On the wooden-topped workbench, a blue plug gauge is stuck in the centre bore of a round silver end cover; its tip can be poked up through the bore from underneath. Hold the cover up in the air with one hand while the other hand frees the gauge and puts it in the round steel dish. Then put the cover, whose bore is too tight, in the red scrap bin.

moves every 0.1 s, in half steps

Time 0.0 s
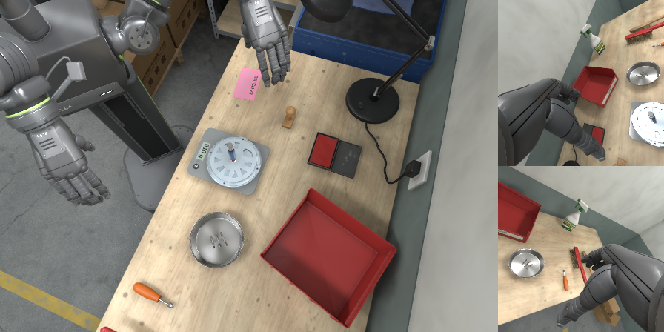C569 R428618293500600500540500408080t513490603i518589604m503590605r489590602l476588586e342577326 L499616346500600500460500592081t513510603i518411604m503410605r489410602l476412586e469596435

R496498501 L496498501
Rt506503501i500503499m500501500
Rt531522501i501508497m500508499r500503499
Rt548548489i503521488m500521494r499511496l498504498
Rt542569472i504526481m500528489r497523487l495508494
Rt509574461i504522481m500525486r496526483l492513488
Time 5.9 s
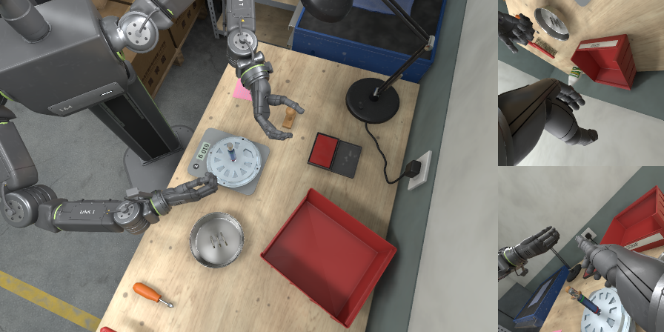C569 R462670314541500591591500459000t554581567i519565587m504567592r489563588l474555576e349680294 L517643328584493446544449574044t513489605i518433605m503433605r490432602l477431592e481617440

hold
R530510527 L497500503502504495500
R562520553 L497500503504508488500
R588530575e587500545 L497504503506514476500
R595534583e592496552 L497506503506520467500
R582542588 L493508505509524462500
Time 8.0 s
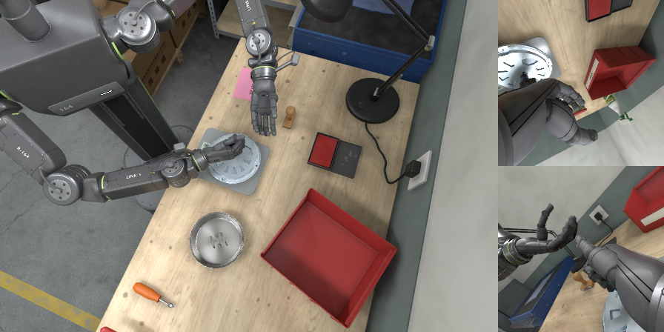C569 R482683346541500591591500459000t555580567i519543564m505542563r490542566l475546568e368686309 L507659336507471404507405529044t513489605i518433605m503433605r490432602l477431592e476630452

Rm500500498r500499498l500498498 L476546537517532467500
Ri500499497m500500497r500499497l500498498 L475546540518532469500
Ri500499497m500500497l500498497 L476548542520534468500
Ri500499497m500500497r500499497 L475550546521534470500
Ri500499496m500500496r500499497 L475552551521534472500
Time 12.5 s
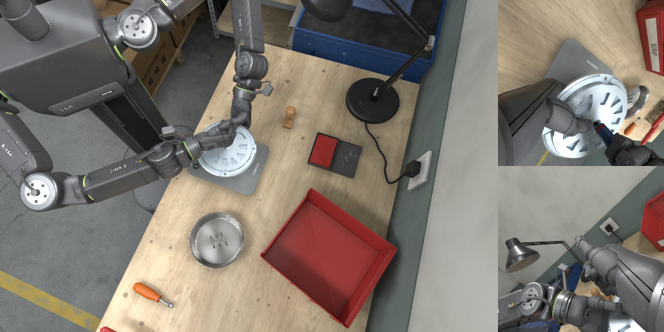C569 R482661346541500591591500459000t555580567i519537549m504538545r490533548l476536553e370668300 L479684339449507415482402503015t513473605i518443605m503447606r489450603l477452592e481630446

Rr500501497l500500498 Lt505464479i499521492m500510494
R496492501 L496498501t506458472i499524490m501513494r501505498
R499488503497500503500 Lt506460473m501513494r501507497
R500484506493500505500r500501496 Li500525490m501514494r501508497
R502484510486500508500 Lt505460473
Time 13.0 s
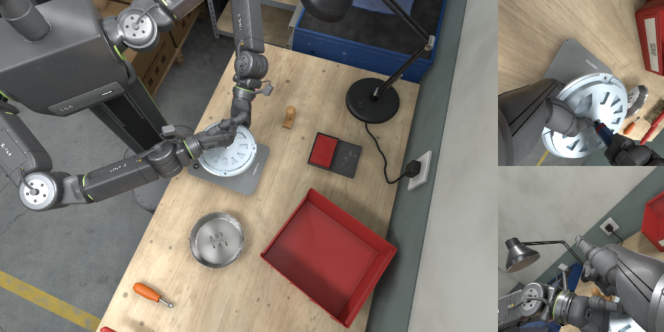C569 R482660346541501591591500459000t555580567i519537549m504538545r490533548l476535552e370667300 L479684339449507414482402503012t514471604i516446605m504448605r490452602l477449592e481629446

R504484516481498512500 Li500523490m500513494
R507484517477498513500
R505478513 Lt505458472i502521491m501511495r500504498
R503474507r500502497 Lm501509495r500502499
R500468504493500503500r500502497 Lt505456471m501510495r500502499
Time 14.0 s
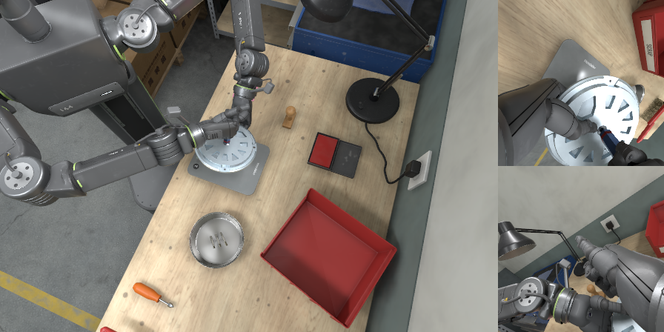C569 R485657350538520590592503461000t554580567i519536548m503538545r490532543l476535552e374648299 L480683339449504414483402505013t517481605i514454603m504456603r490455601l477449592e480630447

R487498490512502493500t497502499l500500498
Rr500501497
Rt501500500 Lt504454472i503519491m500509495r500501500
Rt502499501
R498494507l500500498
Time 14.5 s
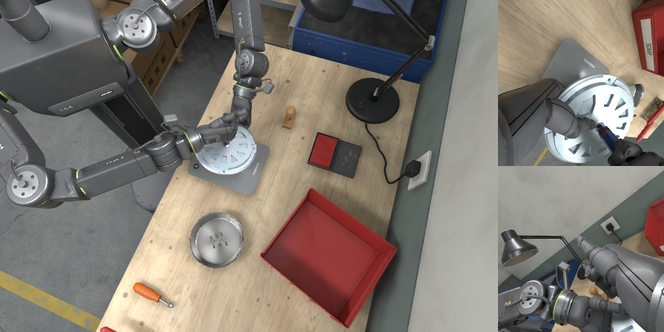C569 R484657348540511591592501460000t555581567i519536548m503537544r490532542l476535551e372655299 L479682339449504414483402505011t517475605i516450604m502453603r490454601l477449592e480630447

R498490507495500504500r500502497
R499488509491500506500t499500500
R503486512487500510500
R504484516485500510500 Li500520490r501500500
R504482516487500510500
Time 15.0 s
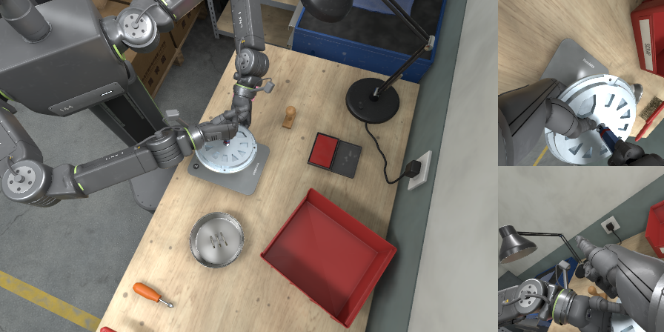C569 R485657349539516591592502460000t554580567i519536548m503537544r490532541l476534551e374651299 L479682339449503414483402506012t518477605i518451604m502454603r490455601l477449592e480630447

R501480513
R499478509 Lt502452470i498517492m502506497
R498478507
R499486509492500507500
R501490513488500509500
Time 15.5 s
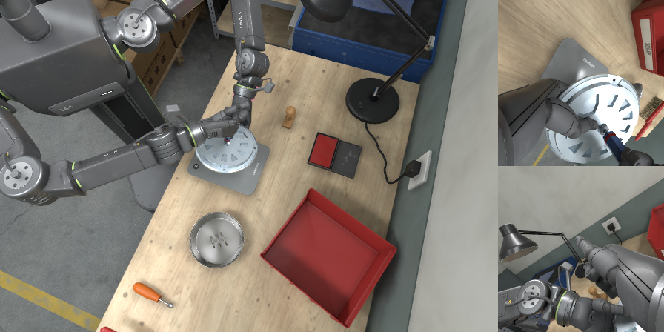C569 R485655350538519591592502461000t554580567i519535548m503537544r490532541l476534551e374647299 L479682339449503414483402506012t520478605i524452604m504454603r491455601l477449592e480630447

hold
R499492509492502507500
hold
hold
hold
R499488509492502507500
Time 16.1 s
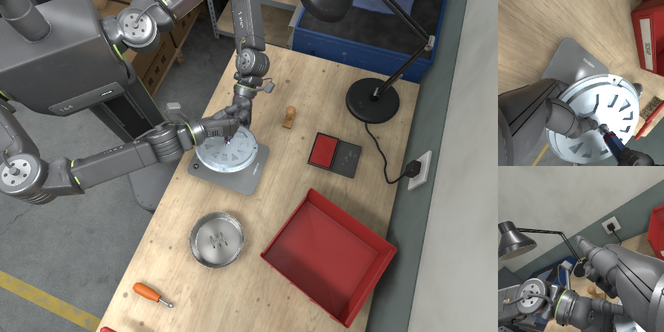C569 R485655350538521590592502461000t554580567i519535548m503537544r490532541l476534551e375645300 L479682339449503414484402507012t520478605i524452604m504454603r491455601l477449592e480630447

R503486512490502508500 Lt501452470i493517491r499501500
R503482512
R502476510494500507500 Li495516492r500499500
R498472507497500503500 Lr500497501
R498470505499500503500
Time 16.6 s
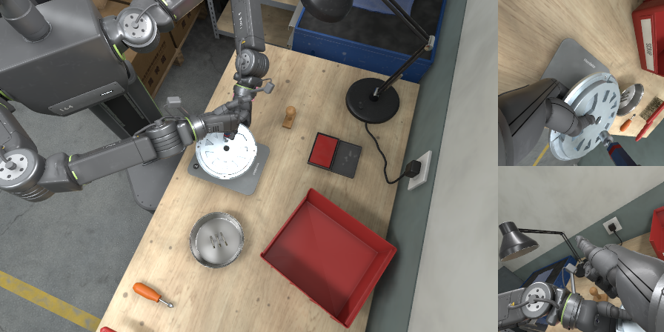C569 R486652352538522590592503461000t554580567i519536548m504537544r490532540l476534551e376642301 L479683339449504414483402506008t521467603i514444605m504448605r490453602l477449592e480630447

R499482503l500500498 Lt499462476i502525488m500514493r500502499
R500486504497500503500 Lt496468479i503529486r500502499
R500486506494500502500 Lt494470480i503531486m501514492
R500486506494500502500
Lt493468479
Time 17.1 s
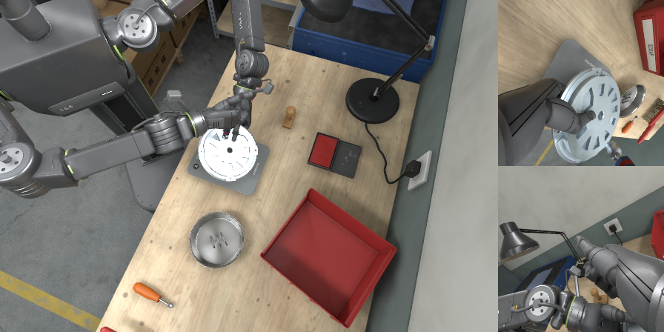C569 R487650352537525589592503461000t554580567i519536548m504537544r490532540l477533550e377637302 L479683339449505414482402504007t524465602i516443605m503450605r490455601l477449592e481630446

R497494503
Lt492469480
hold
Lt491469480
hold
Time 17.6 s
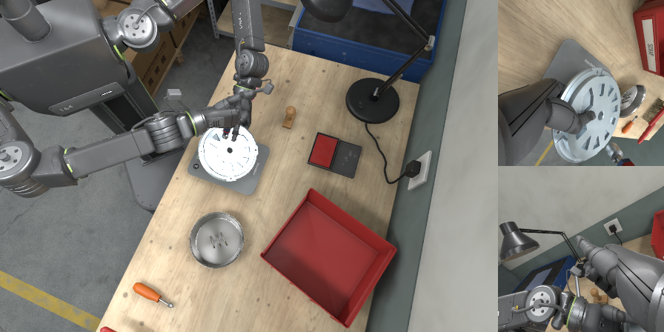C569 R487649353538525589592503460000t554580567i519536548m504537544r490532540l477533550e377636302 L479683339449506414482402504007t524466602i516443605m503450605r490455601l477449592e481630446

R493492492496502501500
R488484475491502504500 Lt490469480i501531485m501514492
R481478447479504506500
R473474420467504509500 Lt489469480
R467480401459506512500
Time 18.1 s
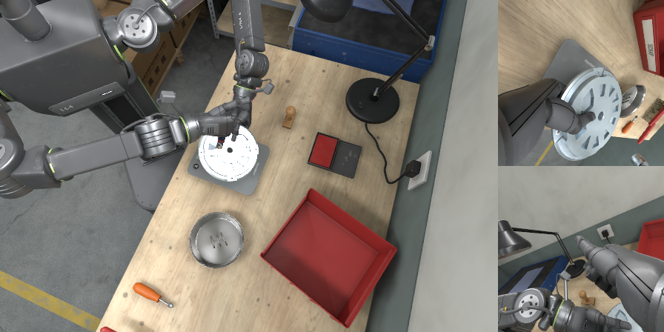C569 R484647343538537585591502458000t554580567i519536548m504537544r490532540l477533550e373630300 L479683339449506414482402504008t523467603i516443605m504449605r490455601l477449592e481630446

R465492389454506514500e465466482
R464512387455506516500e468486480 Lt490467479m500516491r500499500
R465534389455506516500e471510477
R467558395455506516500e476526477 Lm502517490r500502499
R469576400456506513500e480538478
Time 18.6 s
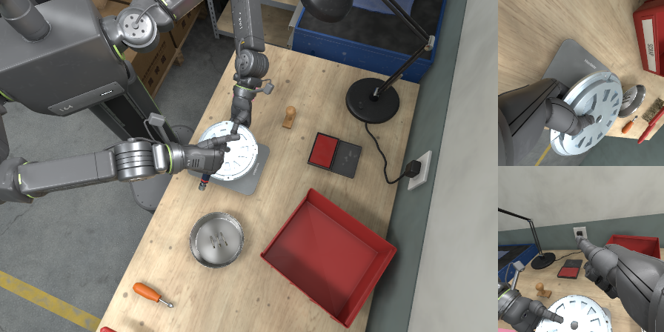C569 R478654320536565567589497454000t554580567i519536548m504537544r490532540l477533550e366627296 L479683339449506414482402504010t519469604i516445605m501450604r489453601l477449592e481629446

R470588409459506512500e486544480
R472594414462506513500e484552482
R472596419462506513500e490544487 Lt494463477i500527486r501504499
R472598419462506513500e492534490
R472598419462506513500e493524494
